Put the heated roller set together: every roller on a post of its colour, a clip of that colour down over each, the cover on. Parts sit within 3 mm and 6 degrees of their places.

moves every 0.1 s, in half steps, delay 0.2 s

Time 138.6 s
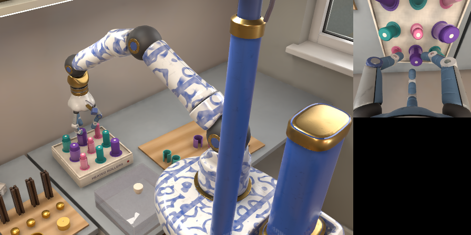C535 R425715543499600502401500484041t500472647i525515647m475515646e486609501

R631494509499514498500t500501500i499499500m500499500
R633506510499516498500t500506498i493495497m507496498
R635514509497516499500t500497501i503501501m498501502
R636520510497516499500t500498501
R635522509499516498500
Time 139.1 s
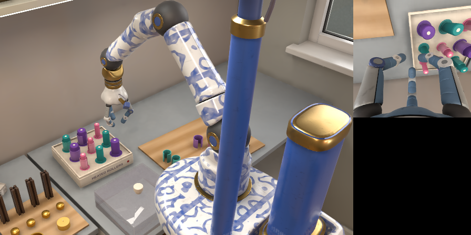C535 R458712546499600502400499496029t500477645i519511645m480511645e504594501

R633522510499516498500
R632522508499516498500i501501501
R632522508499516498500
R632522508497514499500
R632520508497514499500
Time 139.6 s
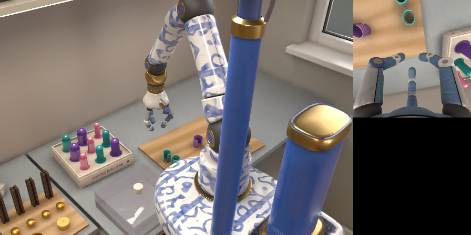C535 R490717548499600501400499509035t500474647i522513646m478513647e517590503

R632520511499516498500
R629524510499514498500
R621526508499510498500
R591528504501506497500
R560526504
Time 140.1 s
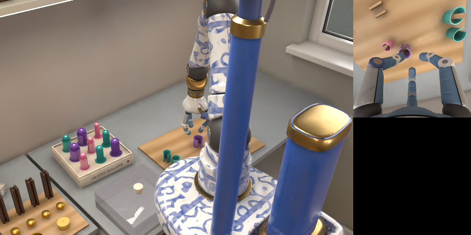C535 R529724551499600499403499524035t500474647i523513647m478513647e538592508

R527516503
R508504502500500500500
hold
hold
R500518500
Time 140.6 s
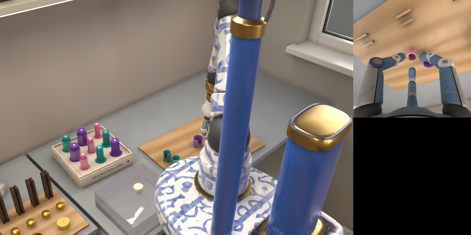C535 R540728551500600500403500525035t500474647i523513647m478513647e542594511

R501534497t500503500i497498500m502499500
R499536498t500505500i495497500m504497500
R500526500t500505500
R500514500502500499500t500505500i495497500m504497500
Rt500505500i495497500m504498500
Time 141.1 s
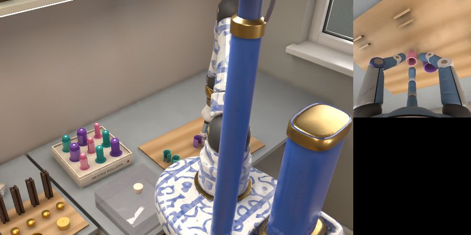C535 R540735551500600500403500526029t500478647i520511647m480511647e542598515

Rt500504499i495497498m505498498
Rt500508496i490494494m511494494
R500496500t500510495i487492492m514491492
R500476500t500510495i487493493
R500456500
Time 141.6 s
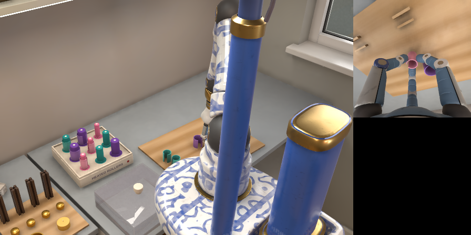C535 R540736551500600500403500525021t500482646i515509646m484510646e542598515

R490446499t500510495
R474446499
R440452501497496499500t500511495i487493493m514491493
R410460502497492499500t500510495i488494494m513492493
R390470502500488500500
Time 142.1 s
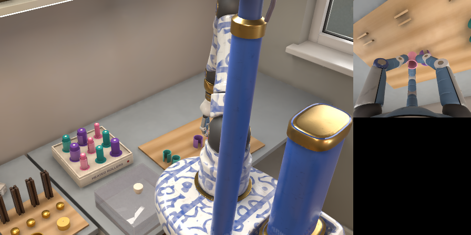C535 R536724551500600500403500525020t500482646i515509646m484509646e538590507

R381474503500486500500
R378480502500484500500
R376482503500484500500
R378484502499484503500
R376484503499484503500e442514497
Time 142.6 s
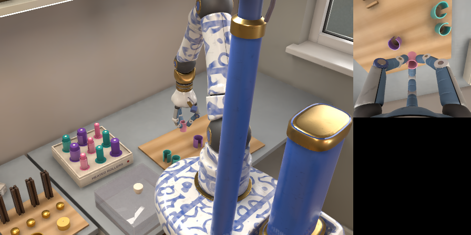C535 R506716552501600500401501513020t500482646i515509646m484509646e523590504

R376484503501482502500
R376484503500484500500
R376484503500484500500i488493493m514491492
R379486504501484502500
R376484503501484502500t500511495i487492493m515490492
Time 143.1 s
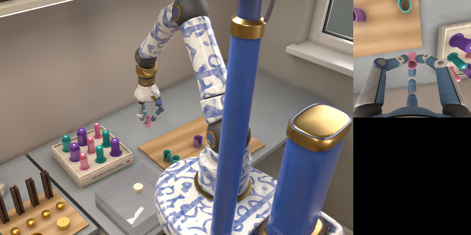C535 R476712552501600499400501500020t500482646i515509646m484509646e511594503

R378484502501484502500t500512494i486492492m516490491
R383488502501486502500t500514493i484491491m517489489
R390492502501490502500t500515493i483491490m518488489
R418502502501494502500
R447510501
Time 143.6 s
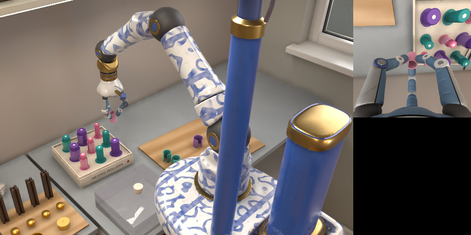C535 R440709553501600499401501484019t500482646i515508645m484509645e492608505

R475508501
hold
R501500502
hold
Ri485490492
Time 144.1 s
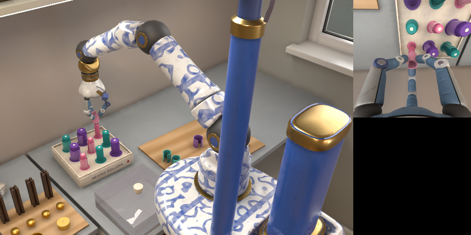C535 R430710553500600500402500483019t500482646i514509645m484509645e488613505

hold
R500504500
R500526500501500497500
R499552498504500495500t500513493i488493493m514488491
R497568499t500511495i491494495m511490493
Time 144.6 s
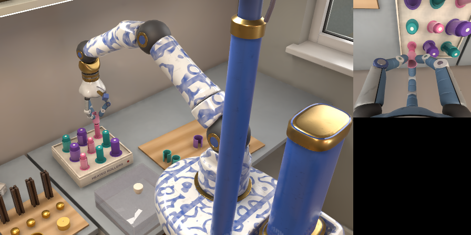C535 R431711553500600500402500483019t500482646i514508645m484509645e487614506

R497572499i490494495m512489493
R498562501t500514494i489493494m514489492
R500544500t500516493i487492493m516488490
R500524500t500517492i486491492m517487489
Rt500513494i489494495m513490493
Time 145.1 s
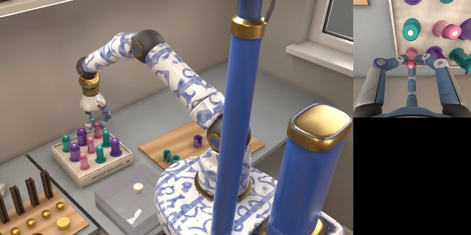C535 R430727553502600501402503483019t500481646i514508645m484509645e484622507

R501510502t500504498i496498498m505497498
R501506502t500499500i501500500m499500500
R500504500t500499500i501501500m499501500
R500502500t500498500i502501500m498501500
Rt500498500i502501500m498501500
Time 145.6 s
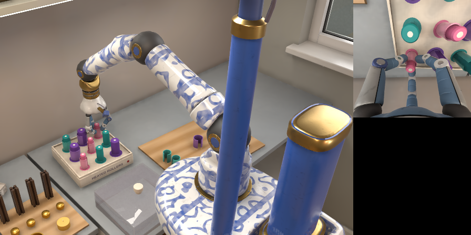C535 R430727553502600502402502483022t500480646i515508645m483509645e484621507

Rt500494500i507504501m495503501
Rt500494500i507504501m494503501
Ri506504501m496503501
R500494500
R500474500i502501501
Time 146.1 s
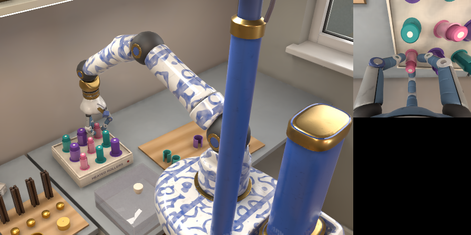C535 R430727553502600502402503483032t500474646i520511645m479512646e484622507

R502454499t500497500i504502500m496502500
R511448498t500496500i505503500m495503500
R525454499
R558468500499502498500
R592482499497506499500
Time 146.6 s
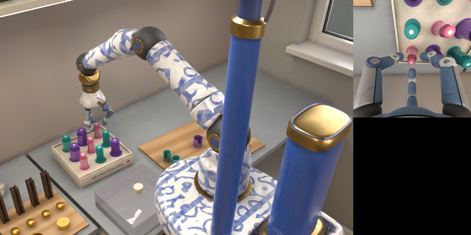C535 R432718553502600502402502483044t500469646i526515646m474515646e487614506

R616496499498508501500
R623504500498510501500
R625510499500512500500
R625514499500510500500
R626516498497510499500
